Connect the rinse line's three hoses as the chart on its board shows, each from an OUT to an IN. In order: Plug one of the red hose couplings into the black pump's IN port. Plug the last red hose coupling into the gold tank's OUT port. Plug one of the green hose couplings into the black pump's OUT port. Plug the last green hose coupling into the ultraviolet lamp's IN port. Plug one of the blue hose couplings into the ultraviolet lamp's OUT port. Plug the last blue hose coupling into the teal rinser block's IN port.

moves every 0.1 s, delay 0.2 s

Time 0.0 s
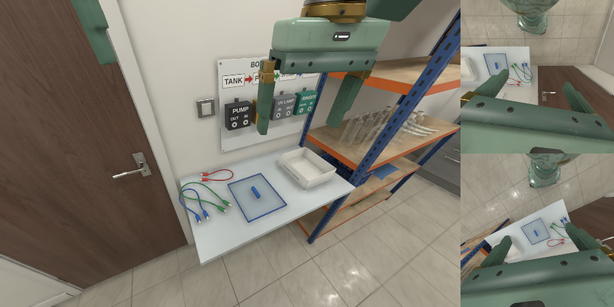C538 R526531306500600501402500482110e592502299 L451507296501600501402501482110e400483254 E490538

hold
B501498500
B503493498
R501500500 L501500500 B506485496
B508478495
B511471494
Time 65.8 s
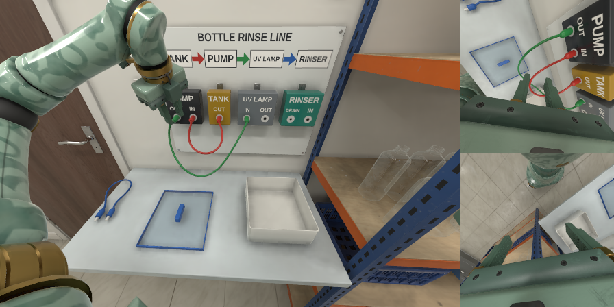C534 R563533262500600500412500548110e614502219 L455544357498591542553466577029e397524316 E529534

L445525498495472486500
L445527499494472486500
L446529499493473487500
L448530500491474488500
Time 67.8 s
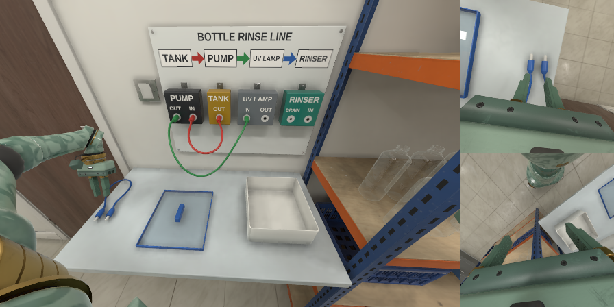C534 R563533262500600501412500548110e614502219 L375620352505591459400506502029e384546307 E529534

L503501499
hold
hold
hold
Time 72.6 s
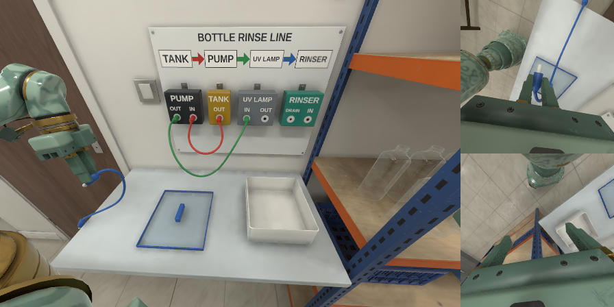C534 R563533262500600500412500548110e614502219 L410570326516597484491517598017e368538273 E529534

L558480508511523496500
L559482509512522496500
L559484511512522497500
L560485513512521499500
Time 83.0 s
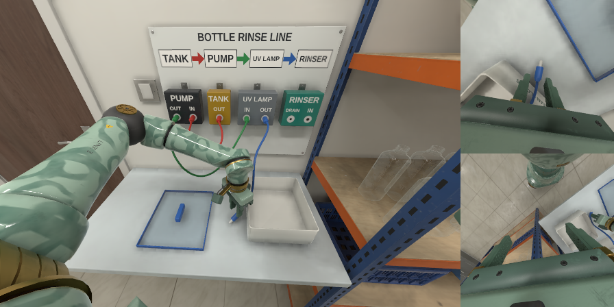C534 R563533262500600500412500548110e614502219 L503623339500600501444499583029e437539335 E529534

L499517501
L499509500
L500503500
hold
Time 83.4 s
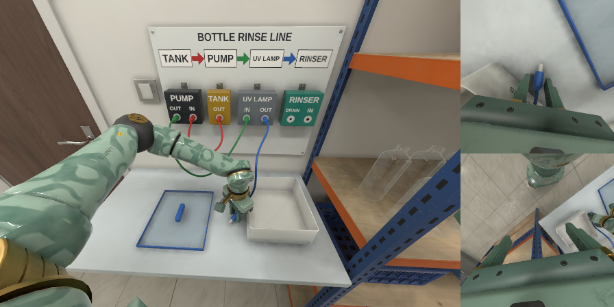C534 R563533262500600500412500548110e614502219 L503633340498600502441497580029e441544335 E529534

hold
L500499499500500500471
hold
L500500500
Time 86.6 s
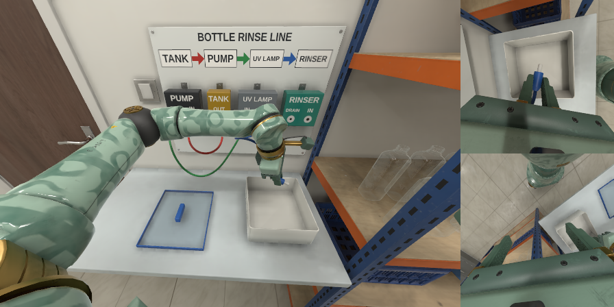C534 R563533262500600500412500548110e614502219 L537587343534592517472527408017e446540335 E529534

L526484514493471488500
L525485514493472488500
L525485515493471487500
L525485516494471487500
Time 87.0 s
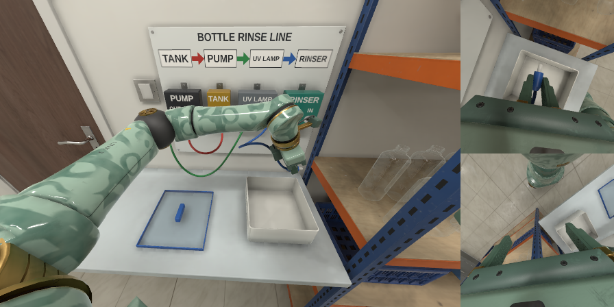C534 R563533262500600500412500548110e614502219 L547581348540589523513519403017e454541335 E529534

L524484517493472486500
L523484518493472485500
L522484519492472485500
L520483520492474484500
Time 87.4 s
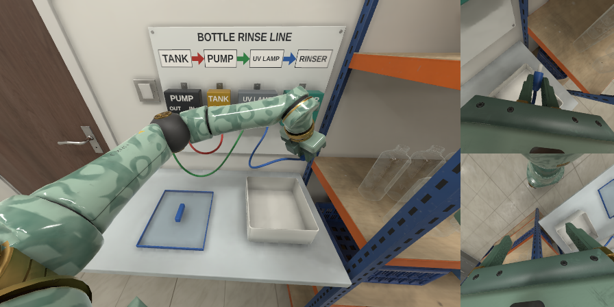C534 R563533262500600500412500548110e614502219 L560574357546583533560499420017e463542333 E529534

L518482521491474483500
L515482522491474482500
L512483522490475482500e510498496
L507482523489476481500e506497498
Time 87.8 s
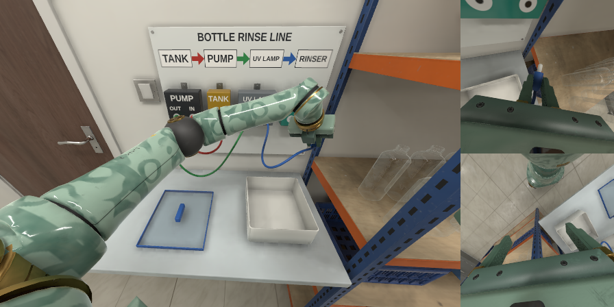C534 R563533262500600500412500548110e614502219 L568567366550576541583472451017e471543331 E529534

L502482523489478482500e502496499
L499486518491483485500e498496500
L498490512494488489500e497497501
L498495506497494494500
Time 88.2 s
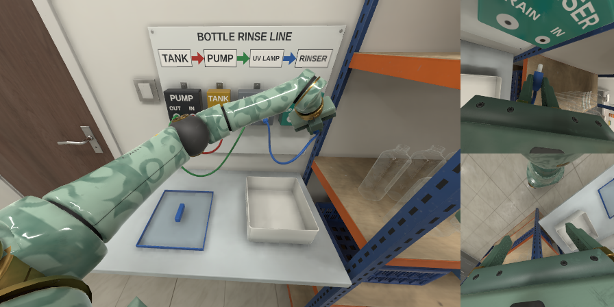C534 R563532262500600500412500548110e614502219 L571560376554569547582444487017e474542329 E529534

hold
hold
L500499499
hold
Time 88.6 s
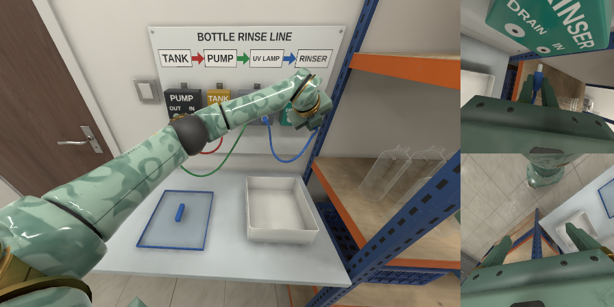C534 R563533262500600500412500548110e614502219 L570558378556567549578438496017e474542330 E529534

hold
hold
L500499507500499500500
L500499514
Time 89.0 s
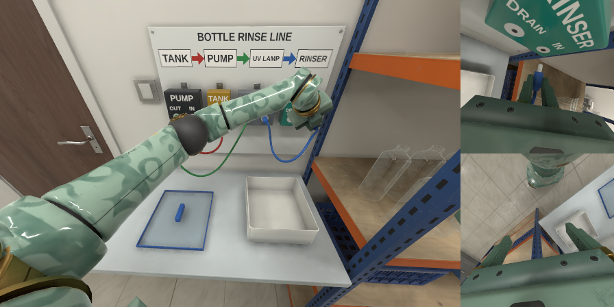C534 R563533262500600500412500548110e614502219 L570558378556567549578438496017e474542330 E529534

L501499516
L501499514
L500499513
L501499511
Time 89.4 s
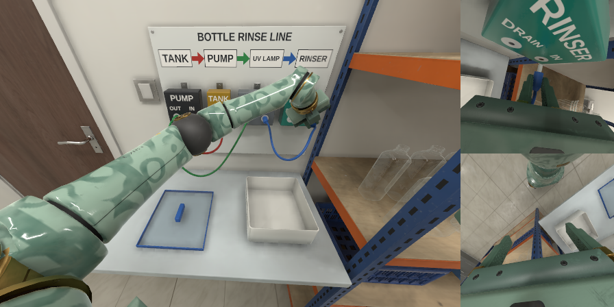C534 R563533262500600500412500548110e614502219 L570558384555567549578438497017e476541329 E529534

L501499511
L502500514
L502500515502499499500
L503501516
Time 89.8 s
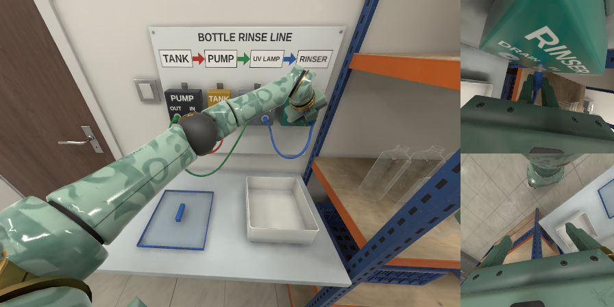C534 R563532262500600501412500548110e614502219 L571558388555568549578438497017e480540327 E529534

L503501516503499499500
L502501514
hold
L502501511
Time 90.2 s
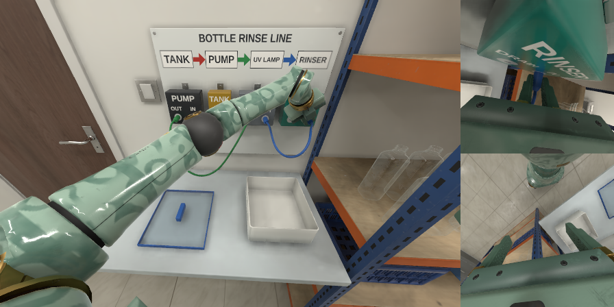C534 R563532262500600501412500548110e615502220 L571558391555568549578438498017e484539326 E529534

L501500505502499499500
L500500499501500500500
L500500497
hold
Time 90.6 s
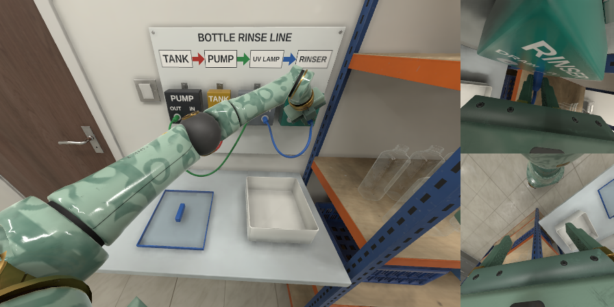C534 R563532262500600501412500548110e614502219 L571558390555568549578438498017e482539327 E529534

hold
hold
L500499497
hold
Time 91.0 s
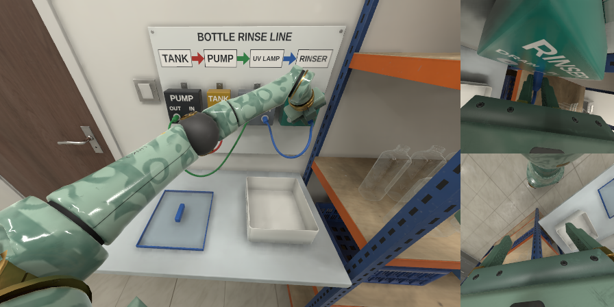C534 R563533262500600500412500548110e614502219 L571558390555567549578438497017e480540327 E529534

L500499497500501500513
hold
L499499499500500500500
L499500500
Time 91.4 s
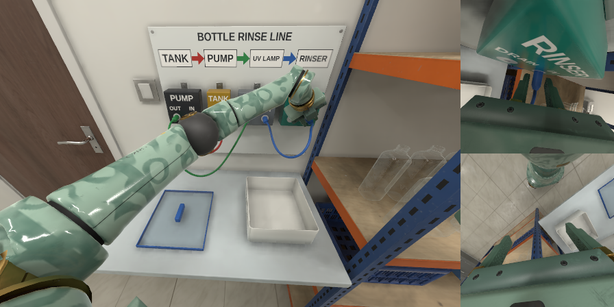C534 R563533262500600500412500548110e614502219 L571558389556567549578438496030e480540327 E529534

L499500499500500500515
L498497495
L495493491
L492487486
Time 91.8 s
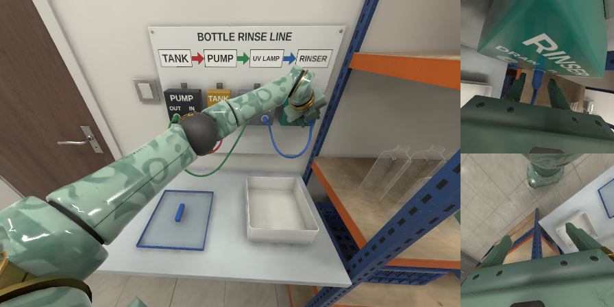C534 R563533262500600500412500548110e614502219 L570558389556567549578438497045e480540327 E529534

L490480484500500502500
L491470483502500506500
L493463482503500509500
L495461475504501511500
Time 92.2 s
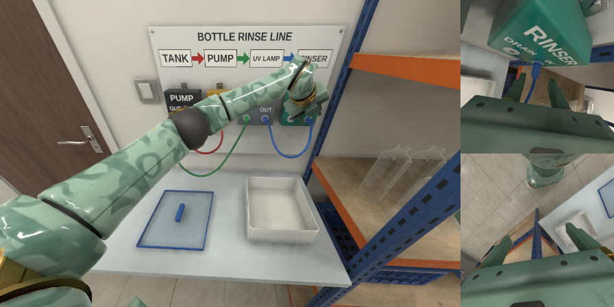C534 R563532262500600500412500548110e614502219 L567551383554568550580440496045e475538329 E529534

L496462468503501511500
L497465462501501505500
L499468458498502498500
L498471457496502492500
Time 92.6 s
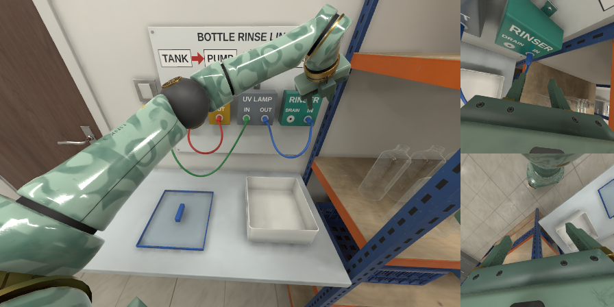C534 R563533262500600500412500548110e614502219 L565536373545572553587451493045e476523326 E529534

L498476458495503490500
L497484468496502492500
L498491479497501495500
L499496489498501498500
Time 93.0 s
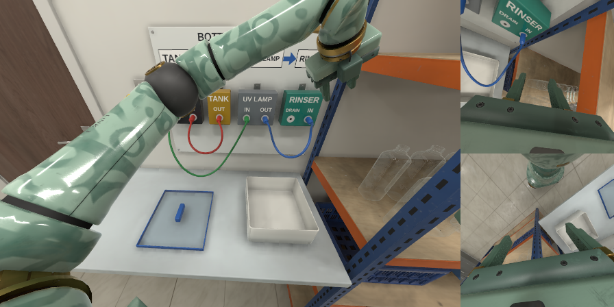C534 R563533262500600500412500548110e614502219 L565524355553570548582444492045e472517326 E529534

hold
hold
hold
hold
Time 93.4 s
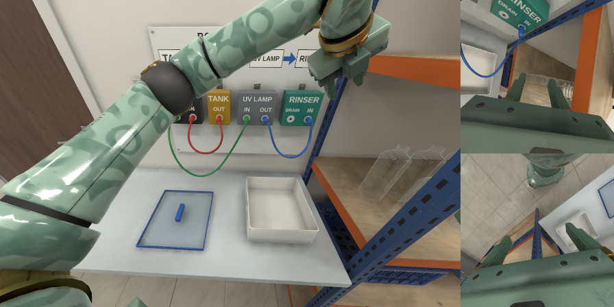C534 R563533262500600500412500548110e614502219 L564521349556569546580440493045e470517326 E529534

hold
hold
hold
hold
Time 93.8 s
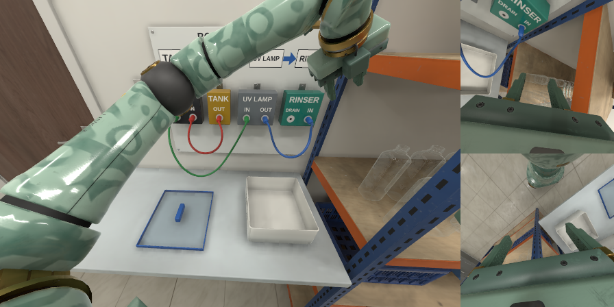C534 R563533262500600500412500548110e614502219 L564521349556569546580440493045e470517326 E529534

hold
hold
hold
hold
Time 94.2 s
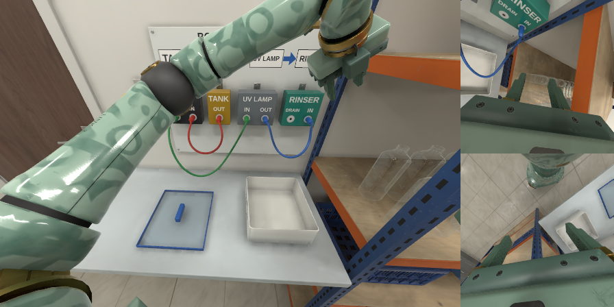C534 R563533262500600500412500548110e614502219 L564521349556569546580440493045e470517326 E529534

hold
hold
hold
hold
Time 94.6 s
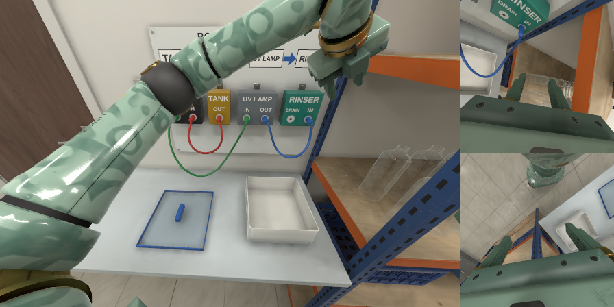C534 R563533262500600500412500548110e614502219 L564521349556569546580440493045e470517326 E529534

hold
hold
hold
hold
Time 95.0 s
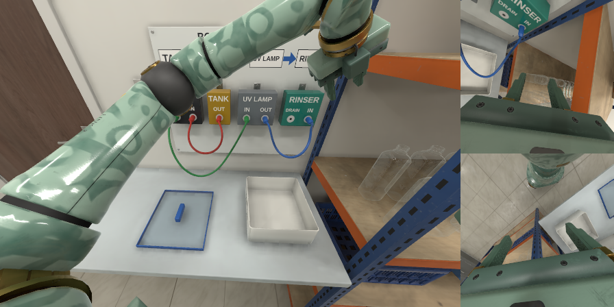C534 R563533262500600500412500548110e614502219 L564521349556569546580440493045e470517326 E529534

done
